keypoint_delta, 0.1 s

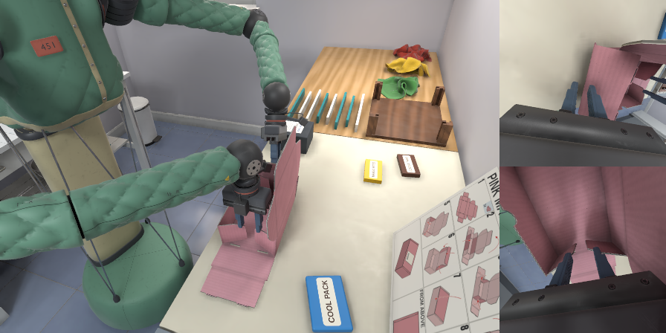R -37 622 568, 1 100 -1, 92 -1 -38, 39. L 45 619 824, -6 88 -47, -31 -46 -83, 19. Base. Camera 699, -4 61 79, 100 6 0

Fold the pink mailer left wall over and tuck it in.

R499506499496500502504500499 L498498492488480469507512516 B500500500
